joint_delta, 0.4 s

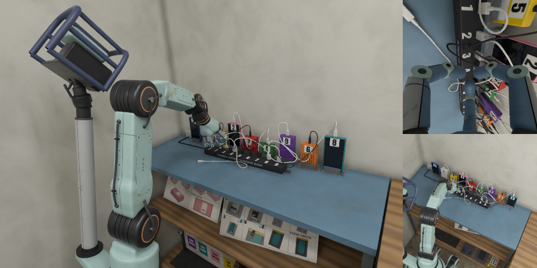R joints -15 -5 106 -22 39 55, 514 75 98, 51 -6 -86, 75 -46 48, 15, tips 0 -16 133, 13 7 133, -13 8 133. Torso joints 69. Base. Camera -294 -567 527, 69 64 -34, 65 -75 -11

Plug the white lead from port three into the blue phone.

R551547408727669526501i500500500m500500500
